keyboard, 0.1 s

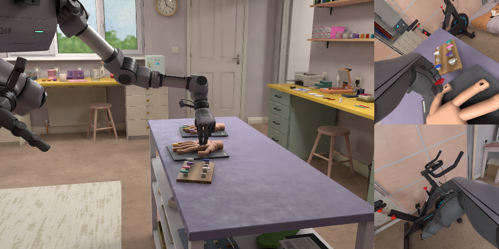R -293 194 544, 71 62 -35, -48 5 -88, 96, tips 15 -12 123, 26 105 124, 5 106 125, -16 106 122, -40 102 103. L 61 413 1352, 2 100 -4, -19 4 98, 11, tips 15 -34 124, 22 -61 125, 5 -59 125, -12 -42 56, -28 -39 51. Base. Camera 489, 0 24 97, 100 0 0

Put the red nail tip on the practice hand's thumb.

L> a3 f8 w1 e2 l1 x11
